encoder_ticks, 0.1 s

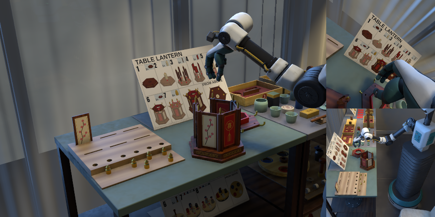R joints 38 19 86 0 -90 25, 582 -412 224, 2 0 -100, 85 -53 2, 21, tips 15 29 124, 24 64 125, 7 64 126, -10 40 66, -21 39 60. Torso joints 442. Base. Camera 103 832 611, 46 -81 -36, -88 -48 -5
2481,2266,3025,2050,1026,2332,21,15,29,124,24,64,125,7,64,126,-10,40,66,-21,39,60,442,0,0,2048

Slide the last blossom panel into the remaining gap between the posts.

2527,2239,2909,1958,1060,2417,21,15,28,124,24,64,126,7,65,126,-10,40,65,-21,39,60,442,0,0,2048
